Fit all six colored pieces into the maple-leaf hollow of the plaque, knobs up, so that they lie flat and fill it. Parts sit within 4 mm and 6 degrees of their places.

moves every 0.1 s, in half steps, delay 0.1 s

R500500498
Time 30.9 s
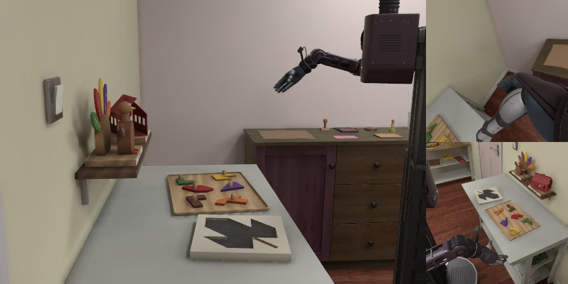C512 R579538743438557446459535584081t513490603i518589604m503590605r489590602l476588586e682521738

hold
Ri501500500r500491501l500498501
Rm501500500r500464495l502480506
Ri502500500m502500500r502447472l505455497
Rr502458456l506449473
Rr502482464l503470461
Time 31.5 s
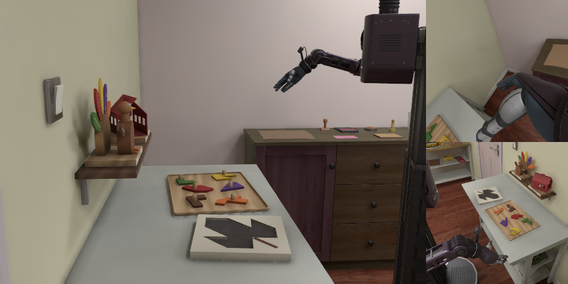C512 R579538743438557446459535584081t513490603i519589604m504590605r490551595l479564591e682521738

Rl501491472
Rl500500487
Rr500500496l501500495
B501501502
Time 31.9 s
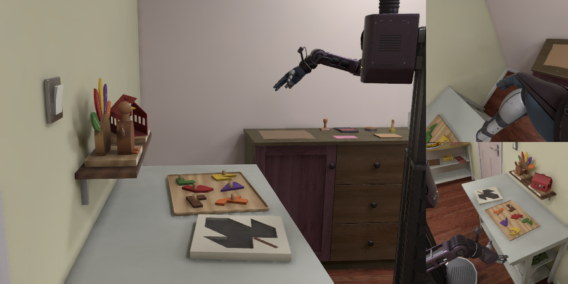C512 R579538743438557446459535584081t513489603i520589604m505590605r491533559l482532553e682521738

Rr500500498 B502502509
B504505518
B507507528
B509510537
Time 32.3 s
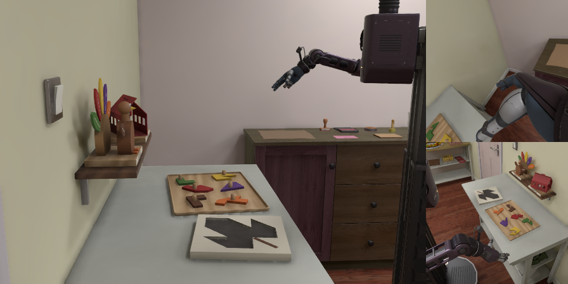C512 R576538741439557445457535583081t513489603i520589604m505590605r492533556l482533550e678521737

B511512545
R495500497 B512514553
B514516560
B516518567
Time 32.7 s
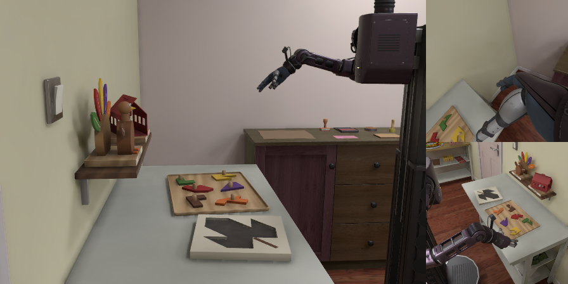C512 R557538726446557438447535577081t513489603i520589604m505590605r492533556l482533550e659521735

B517520573
B518522578
B519523582
B519523583
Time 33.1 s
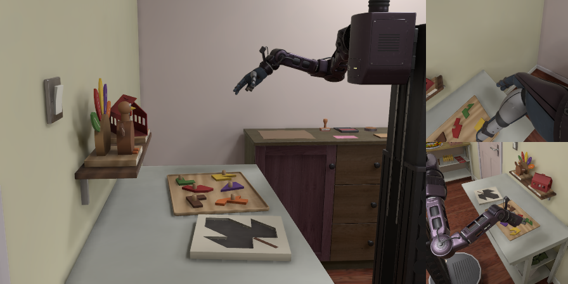C512 R531538696460557428433535565081t513489603i520589604m505590605r492533556l482533550e629521727

B520524587
B519524587
B520524587
B519524586
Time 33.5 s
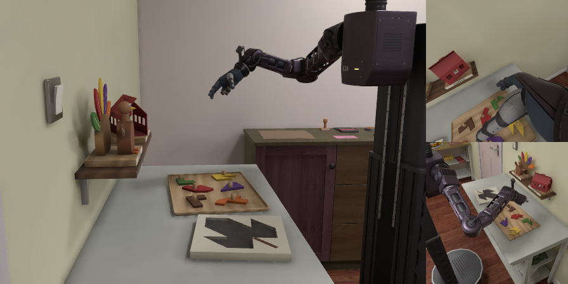C512 R508538655479557420419535547081t513489603i520589604m505590605r492533556l482533550e596521709

B519523582
B518522580
B518520576
B516519571
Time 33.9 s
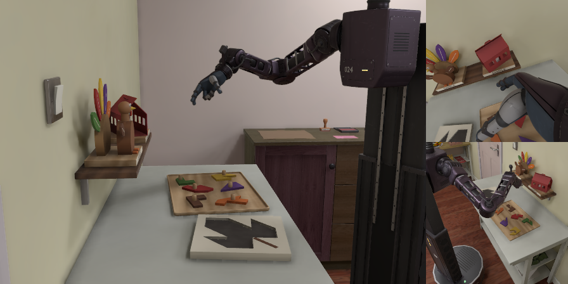C512 R496538611498557418410535526081t513489603i520589604m505590605r492533556l482533550e569521684

B515517563
B513516557
B512513550
B510511542
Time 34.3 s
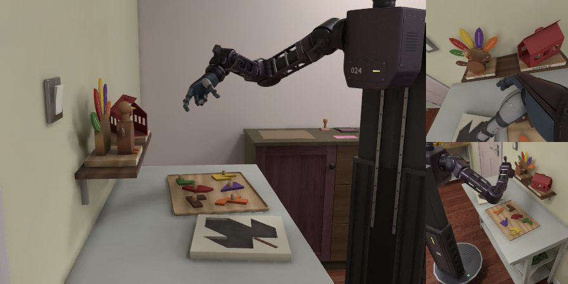C512 R494538575514557419407535509081t513489603i520589604m505590605r492533556l482533550e552521660

B508509533
B506506523
B503504514
hold
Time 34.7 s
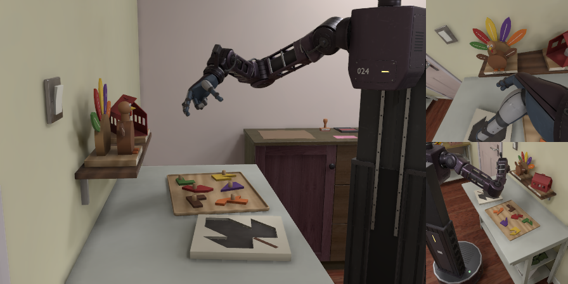C512 R496538555522557421406535500081t513489603i520589604m505590605r492533556l482533550e545521646

hold
hold
hold
hold
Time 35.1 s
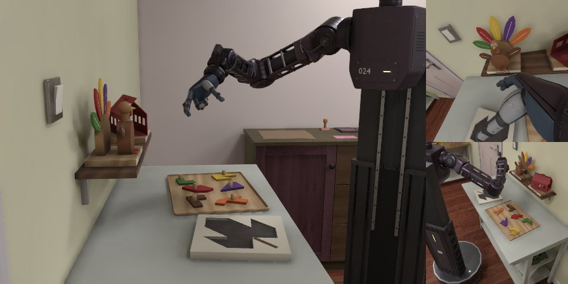C512 R497538554522557421406535499081t513489603i520589604m505590605r492533556l482533550e545521645

hold
R502500498500500498500
R504502497497504494500
R505508495496508484500e498496500
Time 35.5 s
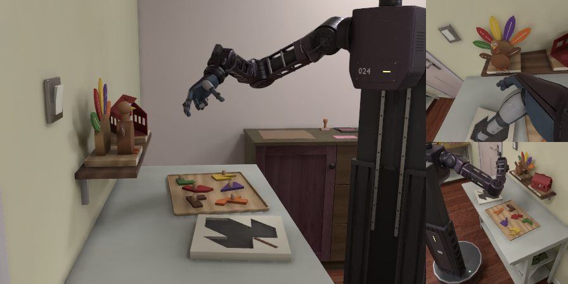C512 R497538554522557421406535499081t513489603i520589604m505590605r492533556l482533550e545521645

R509514491492512473500e494490501
R510520488488518459500e492486501
R510524488487526449500e490484499
R511530490487534437500e488480500
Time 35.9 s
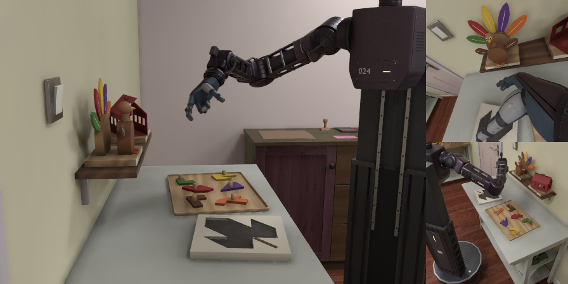C512 R498540553525549416413550503081t513489603i520589604m505590605r492533556l482533550e544520645

R511536492486540427500e486476498
R512542496487548419500e486472500
R508546501489558411500e486472498
R505552507495568404500e483470496
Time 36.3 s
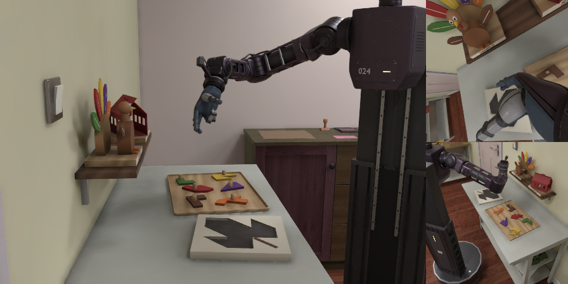C512 R499546551520530407446583515081t513489603i520589604m505590605r492533556l482533550e542516645

R502556514498576397500e483470496
R501562524503584395500e481466495
R499564535509592392500e481462495
R498564545513600391500e481460493
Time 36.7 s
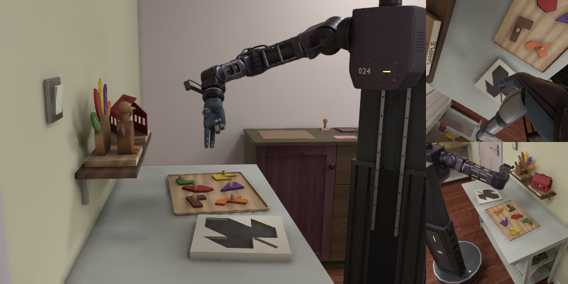C512 R499556554490523403516596521081t513489603i520589604m505590605r492533556l482533550e538510644

R495564553517608393500e483462492
R496562561522614396500e482462490
R495556567524616400500e482462488
R496548571525618404500e484462490
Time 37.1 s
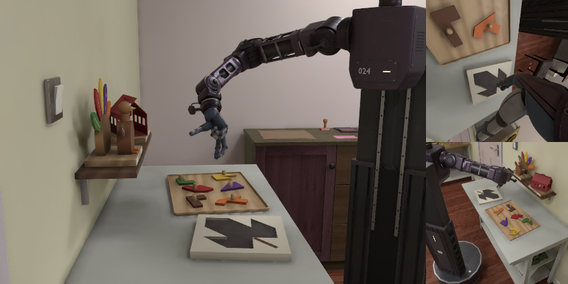C512 R497569564455551427580560493081t513489603i520589604m505590605r492533556l482533550e535503643

R494540574524620410500
R492532574525618418500
R490524572524616426500e486468488
R487516566521612432500e488470490
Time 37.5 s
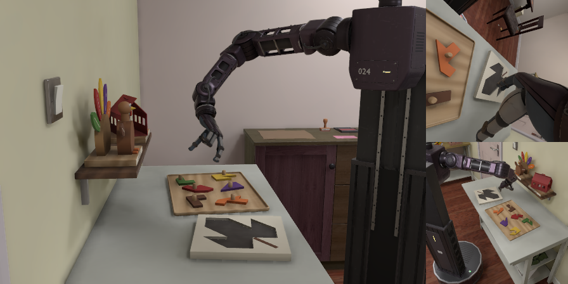C512 R495579579458587473574516435081t513489603i520589604m505590605r492533556l482533550e532496641

R485508563518606441500e491472491
R484504557515598451500
R481498551514590460500
R482496545511580466500
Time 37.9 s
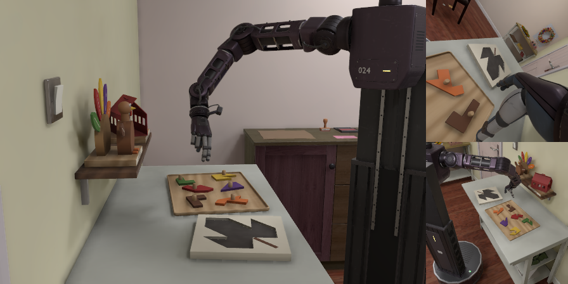C512 R493582592489599504519506402081t513489603i520589604m505590605r492533556l482533550e530490638

R483494537508566473500e499488496
R484494529505554481500e502494502
R489494520504540485500
R492494513503528492500
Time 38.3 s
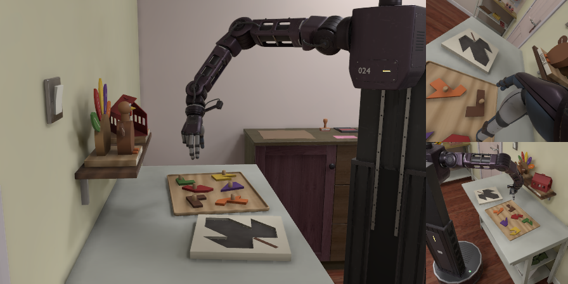C512 R490581600512599509475512404081t513489603i520589604m505590605r492533556l482533550e530486637

R497496506501514496500
hold
hold
hold
